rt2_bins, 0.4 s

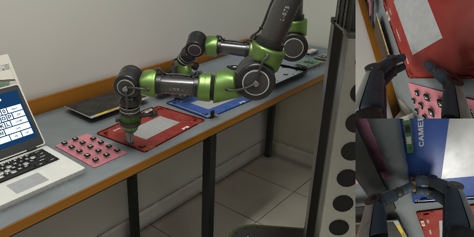R 446 -272 14, 4 3 -100, -78 62 -1, 1, tips 0 -9 129, 12 9 131, -12 9 132. L 571 101 35, 26 -72 -65, -22 61 -76, 36, tips 0 27 146, 12 -26 146, -12 -26 146. Base. Camera 240 1326 605, 12 -91 -39, -99 -13 -1

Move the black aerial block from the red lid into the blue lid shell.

0 128 128 122 128 128 128 255 128 128 128 128 128 128 128 128 128 128 128 128 128 128 128 124 128 128 128 128 128 128 128 128 128 128 128 128
